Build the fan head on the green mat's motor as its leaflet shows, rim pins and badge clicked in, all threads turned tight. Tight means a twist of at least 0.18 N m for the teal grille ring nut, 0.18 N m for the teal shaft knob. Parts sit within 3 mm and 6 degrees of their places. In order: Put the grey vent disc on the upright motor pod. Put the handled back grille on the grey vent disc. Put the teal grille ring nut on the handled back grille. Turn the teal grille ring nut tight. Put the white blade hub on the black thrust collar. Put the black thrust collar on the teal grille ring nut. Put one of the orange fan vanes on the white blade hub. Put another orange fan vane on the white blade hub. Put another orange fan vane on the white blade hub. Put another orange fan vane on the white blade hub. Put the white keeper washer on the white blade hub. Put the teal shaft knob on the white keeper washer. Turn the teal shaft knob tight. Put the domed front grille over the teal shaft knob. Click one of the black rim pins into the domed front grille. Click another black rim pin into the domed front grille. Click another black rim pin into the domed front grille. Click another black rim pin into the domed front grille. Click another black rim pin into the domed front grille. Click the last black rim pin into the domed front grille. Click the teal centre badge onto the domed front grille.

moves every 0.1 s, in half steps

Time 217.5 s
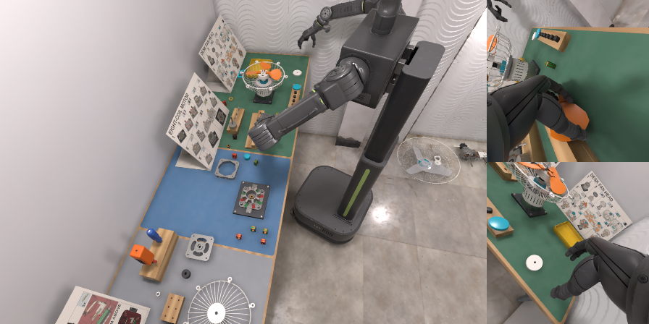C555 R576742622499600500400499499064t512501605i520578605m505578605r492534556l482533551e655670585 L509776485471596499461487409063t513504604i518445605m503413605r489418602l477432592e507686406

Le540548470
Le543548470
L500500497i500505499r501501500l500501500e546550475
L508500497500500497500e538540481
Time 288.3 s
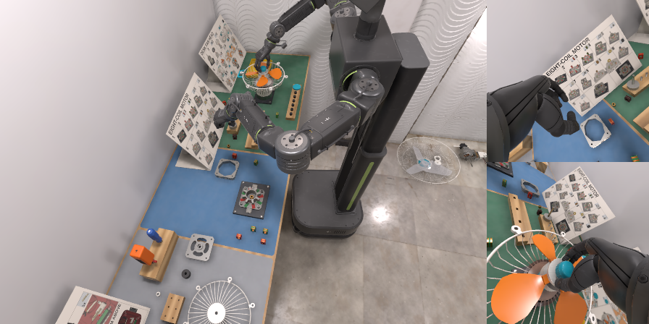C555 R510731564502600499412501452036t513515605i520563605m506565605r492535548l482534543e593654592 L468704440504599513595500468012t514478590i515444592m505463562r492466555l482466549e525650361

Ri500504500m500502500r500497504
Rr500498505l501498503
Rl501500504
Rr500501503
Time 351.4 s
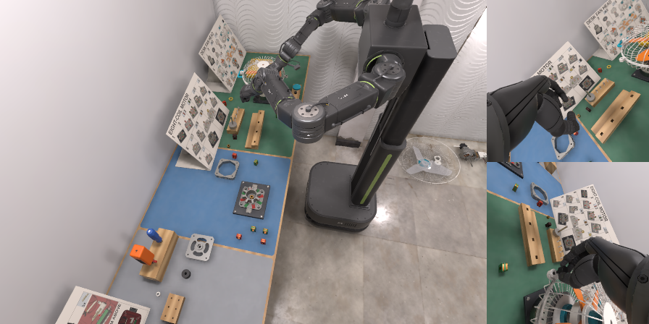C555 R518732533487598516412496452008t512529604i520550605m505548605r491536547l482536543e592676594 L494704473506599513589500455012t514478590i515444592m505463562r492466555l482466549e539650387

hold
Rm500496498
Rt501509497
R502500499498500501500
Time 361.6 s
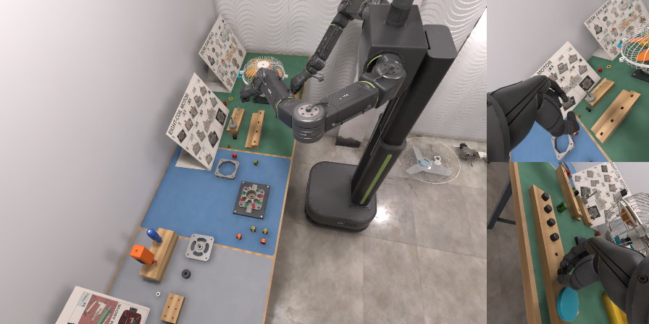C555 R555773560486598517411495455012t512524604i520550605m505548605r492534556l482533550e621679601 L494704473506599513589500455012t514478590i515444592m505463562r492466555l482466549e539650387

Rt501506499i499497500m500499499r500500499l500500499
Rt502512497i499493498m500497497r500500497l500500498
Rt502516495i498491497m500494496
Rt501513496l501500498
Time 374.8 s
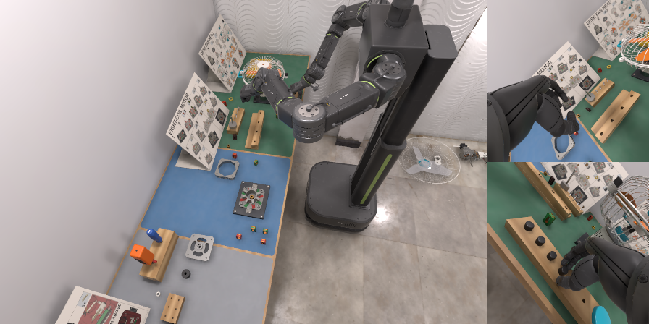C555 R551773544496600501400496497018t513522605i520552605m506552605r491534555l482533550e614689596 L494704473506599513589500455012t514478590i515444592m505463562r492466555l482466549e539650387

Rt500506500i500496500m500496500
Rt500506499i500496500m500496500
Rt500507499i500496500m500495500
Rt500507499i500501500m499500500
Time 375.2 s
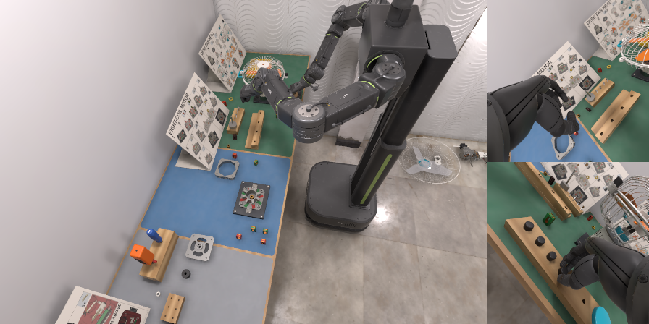C555 R551773544496600501400496497011t512525605i520549605m506549605r491534555l482533550e614689596 L494704473506599513589500455012t514478590i515444592m505463562r492466555l482466549e539650387

Rt500502500i499499500m499499500
Rt501507498i499497499m499497498
R501502502t501512496i499493498m500493497r500500497l500500498
Rt502515495i499491497m500492496
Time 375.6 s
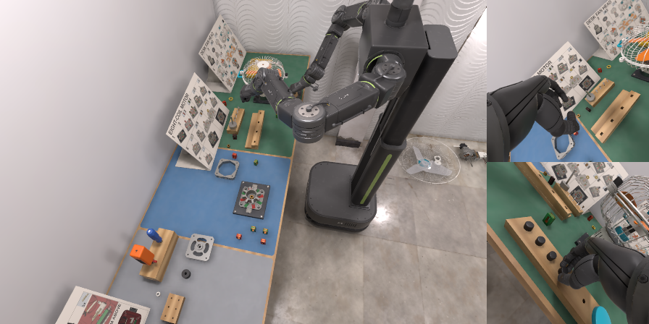C555 R551773544496600501400496497009t513527604i520548605m505548605r491534554l482533549e614689596 L494704473506599513589500455012t514478590i515444592m505463562r492466555l482466549e539650387

Rm500493497
Rt501515495i498492497r500500498l501500498
Rr500500498
Rr500500498l501500498
hold
Rr500500498l500500498
R502500499
R502492499
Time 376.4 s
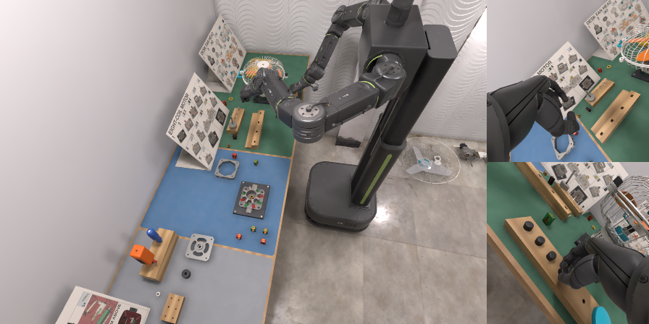C555 R551773544495600501400495497008t513527604i520548605m505548605r492534550l482533545e614689596 L494704473506599513589500455012t514478590i515444592m505463562r492466555l482466549e539650387

R502482499r500501498l500501499
R502468499
R502454499
R503436503500502500500e503462520
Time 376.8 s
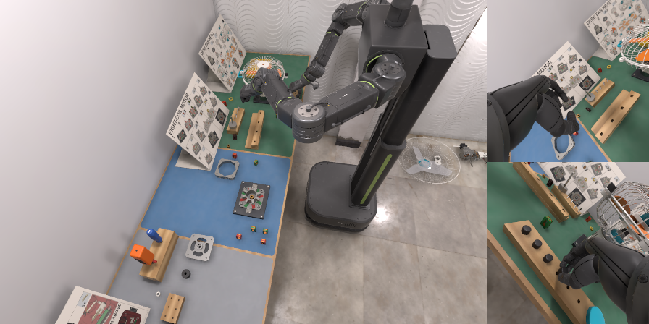C555 R551769544495600501400495497008t512527604i520548605m505548605r492535548l482534544e615687597 L494704473506599513589500455012t514478590i515444592m505463562r492466555l482466549e539650387

R509420510500504500500
R520412530500514500500
R532410551500522500500r500501499l500501499
R542414572500532500500
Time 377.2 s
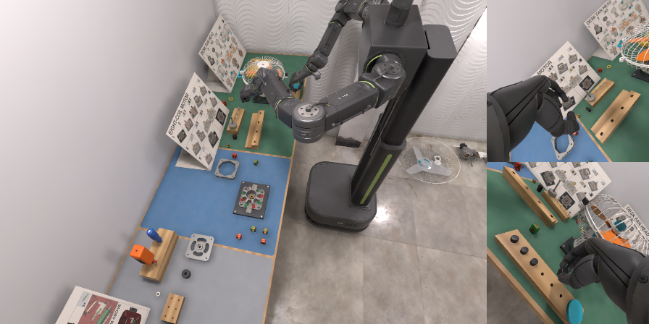C555 R553757547495600502400495502008t512527604i520548605m505548605r492535548l482534544e619678602 L494704473506599513589500455012t514478590i515444592m505463562r492466555l482466549e539650387

R543416586500536500500
R535422594498542501500
R521428596498544501500
R502438595500546500500
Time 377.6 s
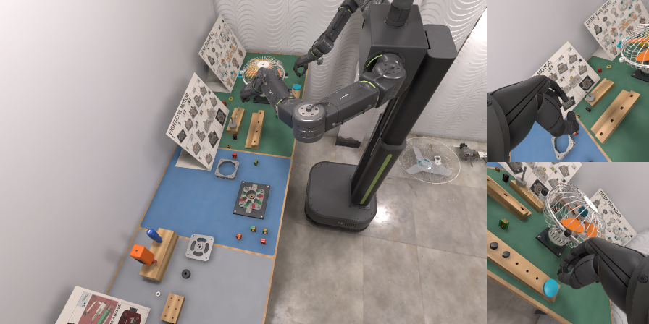C555 R559741564496600502404495526008t512527604i520548605m505548605r492535547l482535543e631664606 L494704473506599513589500455012t514478590i515444592m505463562r492466555l482466549e539650387

R485450593500546500500
R466460592500546500500
R451470589500546500500
R432470578500544500500
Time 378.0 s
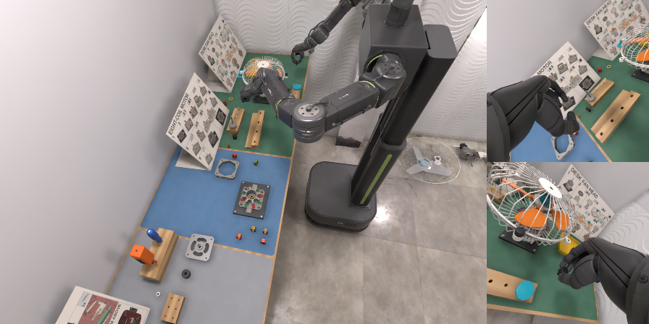C555 R554734580496600502414496551008t512527604i520548605m505548605r492535547l482535543e634660606 L494704473506599513589500455012t514478590i515444592m505463562r492466555l482466549e539650387

R417468561500542500500
R406462535501536502500e422530496
R407464514502528501500
R421480500502520501500
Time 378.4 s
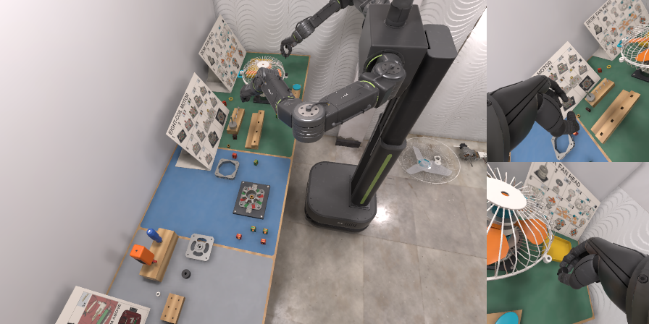C555 R541729588497600502426496568008t512527604i520548605m505548605r492535547l482535543e623664606 L494704474506599512589500455012t514478590i515444592m505463562r492466555l482466549e539650387

R443504495502514499500
R467522494
R484530496
R495524497
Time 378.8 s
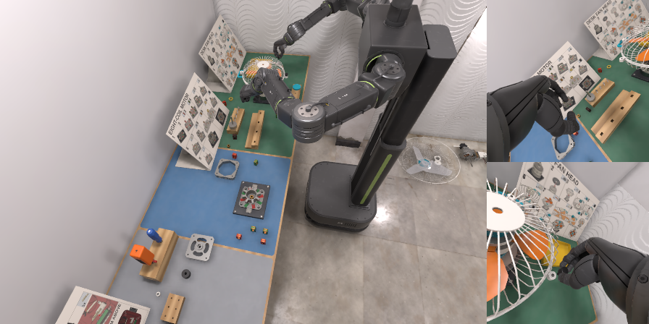C555 R532731587498600503432496573008t512527604i520548605m505548605r492535547l482535543e614668604 L494704473506599513589500455012t514478590i515444592m505463562r492466555l482466549e539650387

R499514498501500502500
hold
hold
hold
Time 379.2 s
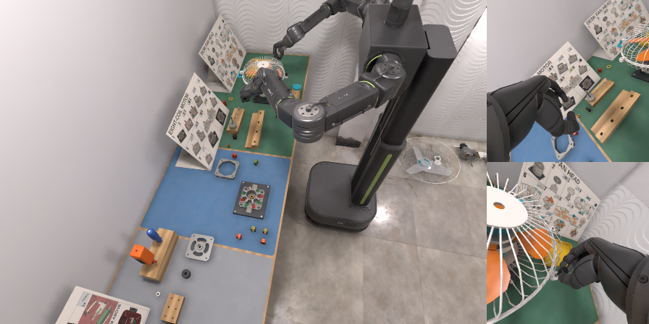C555 R531733587497600503432496573008t512527604i520548605m505548605r492535547l482535543e614669604 L494704473506599513589500455012t514478590i515444592m505463562r492466555l482466549e539650387

hold
R503500497502500499500
R503504495504500499500
R503506495504500499500
R501508496
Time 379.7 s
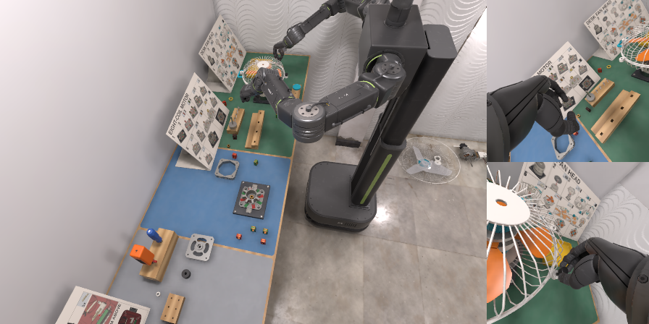C555 R531733587498600505432495573008t512527604i520548605m505548605r492535547l482535543e613670603 L494704473506599513589500455012t514478590i515444592m505463562r492466555l482466549e539650387

R501506498502500499500
R501506498
hold
hold
hold
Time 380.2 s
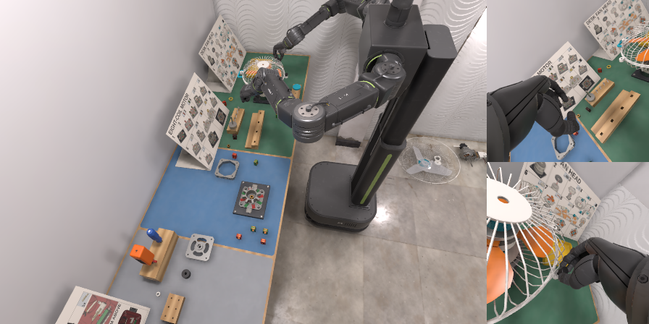C555 R531734587498600506432494573008t512527604i520548605m505548605r492535547l482535543e613670603 L494704473506599513589500455012t514478590i515444592m505463562r492466555l482466549e539650387

R502504499
R502506499
R500510500
R500512500
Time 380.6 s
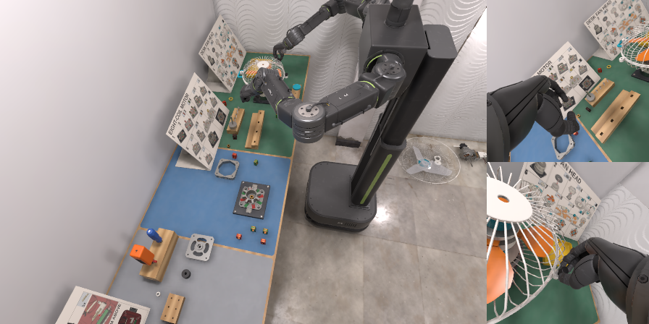C555 R531735587498600506432494573008t512527604i520548605m505548605r492535547l482535543e613671603 L494704473506599513589500455012t514478590i515444592m505463562r492466555l482466549e539650387

R502516499
R502516499
R502518499
R502520499
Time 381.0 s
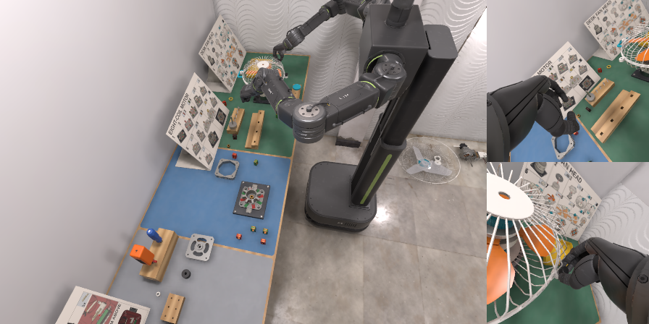C555 R531736587497600506432494573008t512528604i520547605m505548605r492535547l482535543e612671603 L494704473506599513589500455012t514478590i515444592m505463562r492466555l482466549e539650387

R502520499t503514496i498492497r500501500
hold
R502512499
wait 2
R502504499
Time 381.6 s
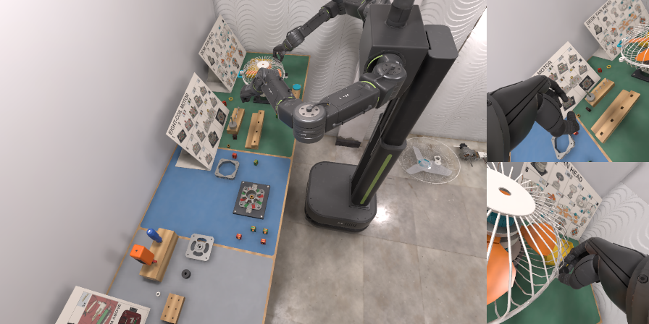C555 R531737587497600506432494573008t512527604i520547605m505548605r492536547l482535543e612672602 L494704473506599513589500455012t514478590i515444592m505463562r492466555l482466549e539650387

R502498499
hold
R501498502
hold
hold
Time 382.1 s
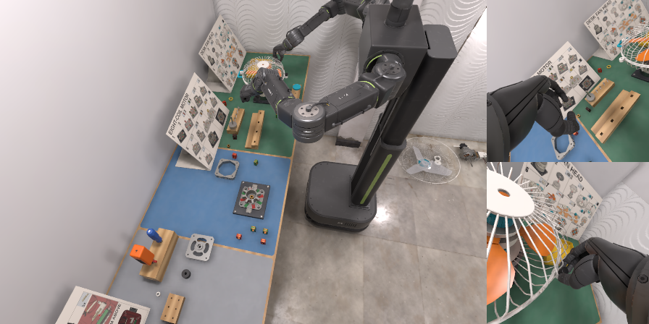C555 R531737587498600505432495573008t512527604i520547605m505548605r492536547l482535543e612672603 L494704473506599513589500455012t514478590i515444592m505463562r492466555l482466549e539650387

R501500502
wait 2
R500500500t502512497i499494498m500496499
Rt501504499i500498499m500499499
Rt500499500i500501500m500501500
Rt500499500i500502500
Rt500499500i500502500m500502500
Rt500498500i500503500m500503500
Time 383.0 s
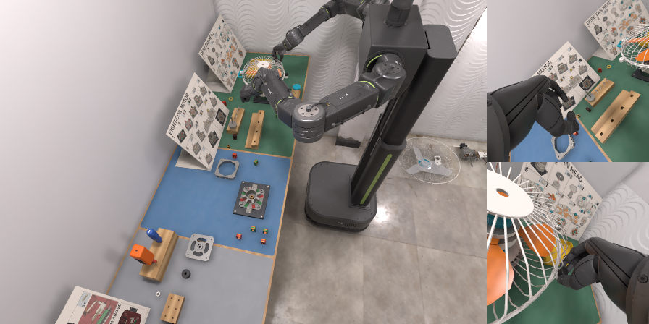C555 R531737587498600505432495573013t512524605i520549605m505549605r492536547l482535543e612672603 L494704473506599513589500455012t514478590i515444592m505463562r492466555l482466549e539650387

Rt501496499i500507500m500507500r500499501l500499501
Rt501496499i500507500m500507500r500500503
Rr500498505l500498504
Rt500501500r500499503l500499503
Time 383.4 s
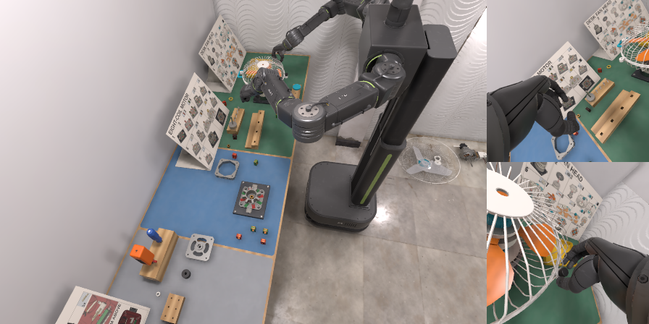C555 R531737587498600506432494573023t512520604i520556605m505556605r492535551l482533545e612672603 L494704473506599513589500455012t514478590i515444592m505463562r492466555l482466549e539650387

Rr500498504
Rl501500504
Rr500499503
hold
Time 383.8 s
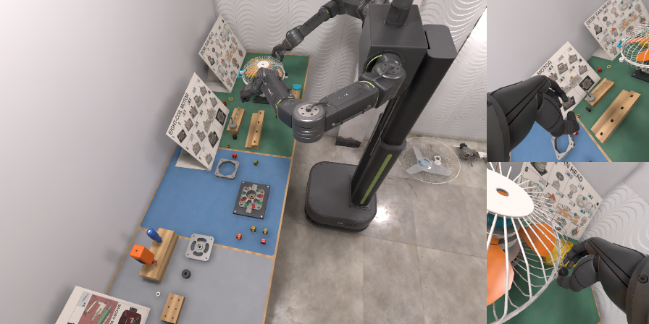C555 R531737587498600506432494573022t512522604i520556605m505556605r492533554l482533549e612672603 L494704473506599513589500455012t514478590i515444592m505463562r492466555l482466549e539650387

hold
R502484499r500500501
R504468499
R508446500500498500500
R515434500500496500500t500498500i500503500m500502500
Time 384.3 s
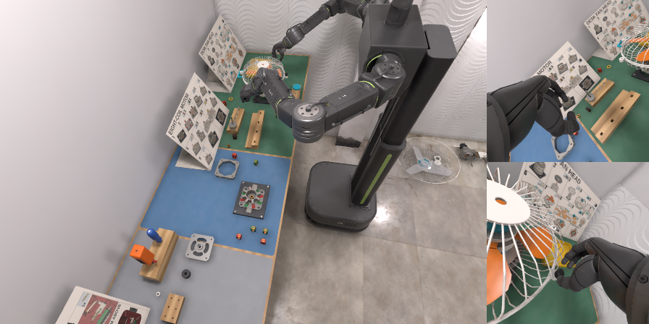C555 R531733587498600505432494573022t512522604i520556605m505556605r492533555l482533550e613670603 L494704473506599513589500455012t514478590i515444592m505463562r492466555l482466549e539650387

R532444502500488500500
R552466503500482500500
R570490500500470500500
R581506493500462500500
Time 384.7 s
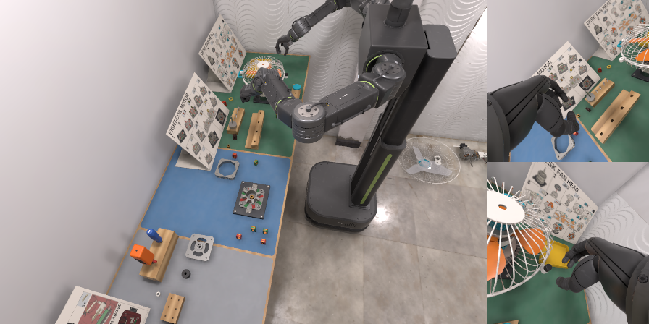C555 R538726588497600506425494566026t512520604i520559605m505558605r492533555l482533550e622664606 L494704473506599513589500455012t514478590i515444592m505463562r492466555l482466549e539650387

R580516481498456499500
R570520469498454499500
R559522457498452499500
R549522450500452500500
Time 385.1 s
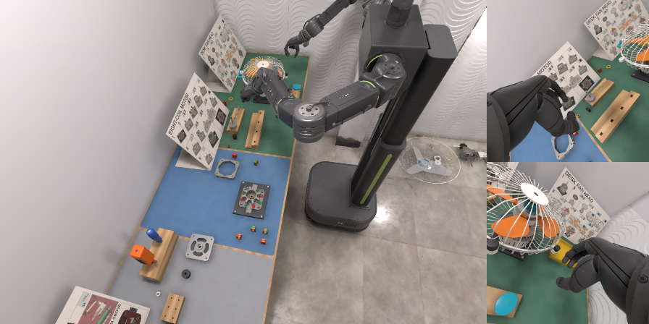C555 R550729584496600504410494544026t512520604i520559605m505558605r492533555l482533550e635657606 L494704473506599513589500455012t514478590i515444592m505463562r492466555l482466549e539650387

R541522444500450500500
R535520439500452500500
R529518430498452499500
R523518422498452499500
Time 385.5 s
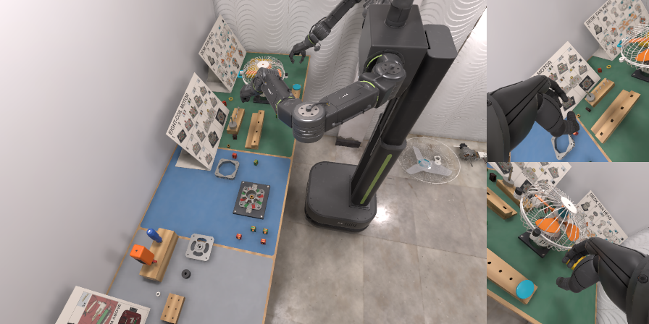C555 R556733574495600503402495517026t512520604i520559605m505558605r492533555l482533550e638656606 L494704473506599513589500455012t514478590i515444592m505463562r492466555l482466549e539650387

R513516410498450499500
R505516401498452501500
R497520393500452500500
R490528391500452500500e437554496
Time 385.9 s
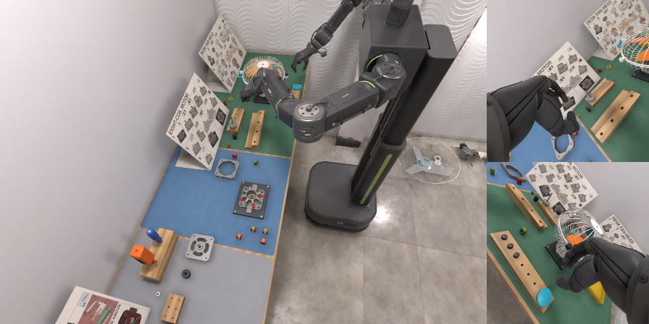C555 R557736558495600501401495488026t512520604i520559605m505558605r492533555l482533550e634661606 L494704473506599513589500455012t514478590i515444592m505463562r492466555l482466549e539650387

R479548392499454498500e419566491
R471568400498456499500
R466590418498464501500
R465604437500472500500
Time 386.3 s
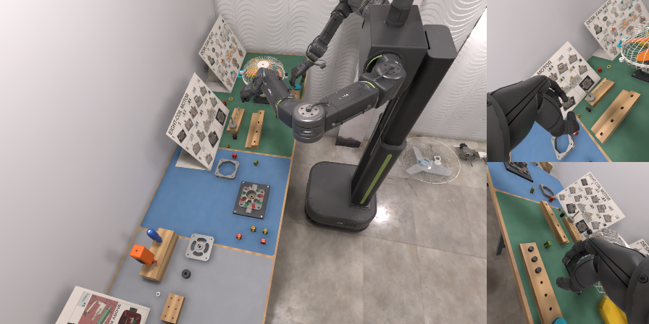C555 R553746541496600499407496463026t512520604i520559605m505558605r492533555l482533550e620673603 L494704473506599513589500455012t514478590i515444592m505463562r492466555l482466549e539650387

R473606460500482500500
R483600476500490500500
R493582489
R499562496
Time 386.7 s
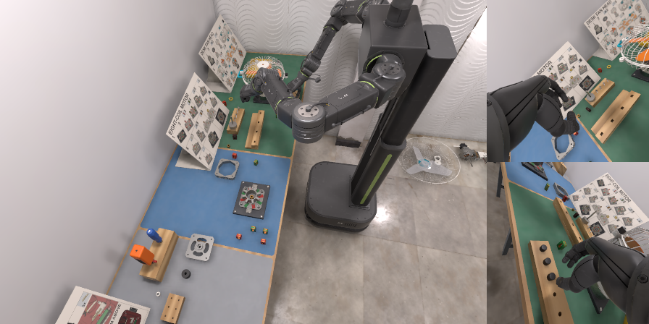C555 R549764535496600499411496455026t512520604i520559605m505558605r492533555l482533550e612684598 L494704473506599513589500455012t514478590i515444592m505463562r492466555l482466549e539650387

R502536499
hold
hold
hold
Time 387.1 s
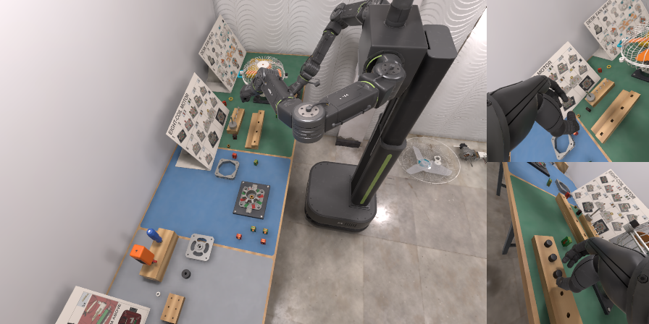C555 R549768535496600499411496455026t512520604i520559605m505558605r492533555l482533550e612687596 L494704473506599513589500455012t514478590i515444592m505463562r492466555l482466549e539650387

hold
R501508502499500498500
R501516502
R500520500
R500520500
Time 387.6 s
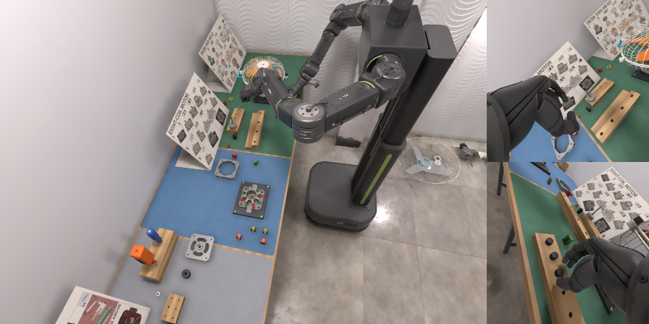C555 R549770535497600499411496455026t512520604i520559605m505558605r492533555l482533550e612688596 L494704473506599513589500455012t514478590i515444592m505463562r492466555l482466549e539650387

R500516500
R502514499
hold
R502504499
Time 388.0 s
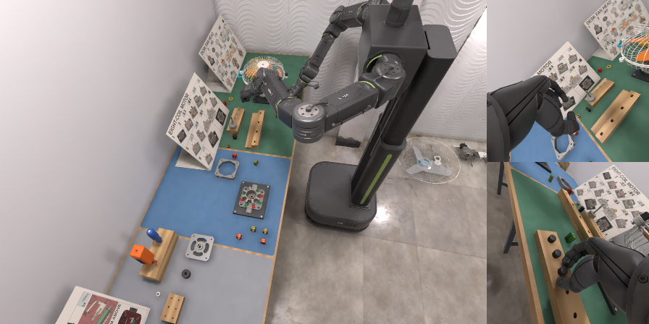C555 R548773535497600499411496455026t512520604i520559605m505558605r492533555l482533550e612689595 L494704473506599513589500455012t514478590i515444592m505463562r492466555l482466549e539650387

hold
Rt500505500i500496500m500496500
hold
hold
R502502499500500500500t501505500i500496500m500496500
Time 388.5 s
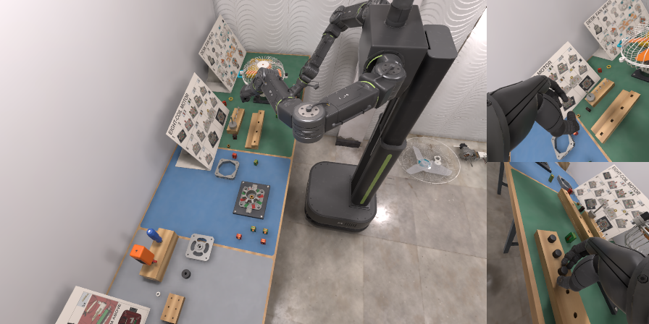C555 R549773535497600499411496455020t512522604i520555605m505555605r492533555l482533550e611689595 L494704473506599513589500455012t514478590i515444592m505463562r492466555l482466549e539650387

Ri500496500m500496500
Rt501505500i500496500m500496500
Rt501506500i500496500m500496500
Ri500496500m500496500
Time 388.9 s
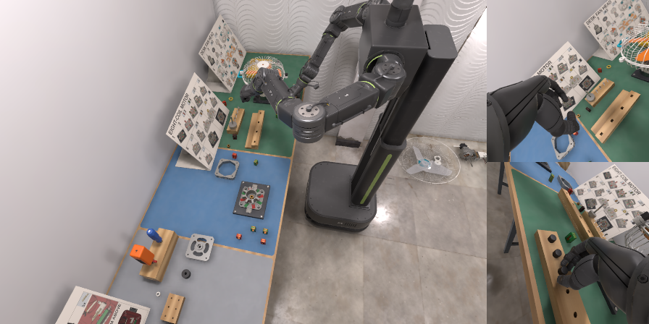C555 R549773535497600499411497455014t512524605i520551605m505550605r492533555l482533550e611689595 L494704473506599513589500455012t514478590i515444592m505463562r492466555l482466549e539650387

Rt500507499i500496500m500496500
R500502500t500508499i500495500m500498500
Rt501505499i499499500
Rt501510497i499497498m500497498r500501499l500500499
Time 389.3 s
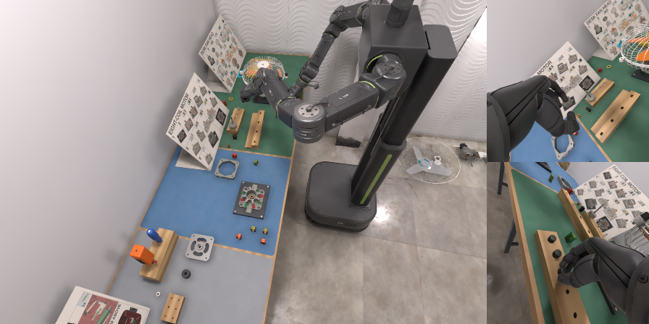C555 R549773535497600499411497455010t512526605i521548606m505549605r492533555l482533550e611689595 L494704473506599513589500455012t514478590i515444592m505463562r492466555l482466549e539650387

Rt502516495i498495497m499494497r500500497l500500498
Rt502518494i498493497m499493497
Rl500500498
Rt501516495i499492498r500500498l500500498
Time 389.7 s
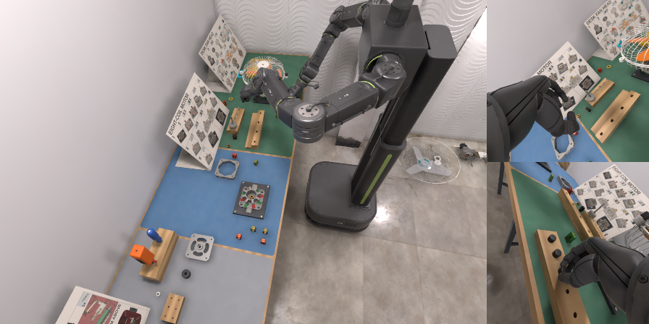C555 R549773536497600499411497455008t513528605i520549605m504548605r492533553l482533548e611689595 L494704473506599513589500455012t514478590i515444592m505463562r492466555l482466549e539650387

Rr500500498
Ri499492497r500500498l501501498
Rm500493497r500500498
hold
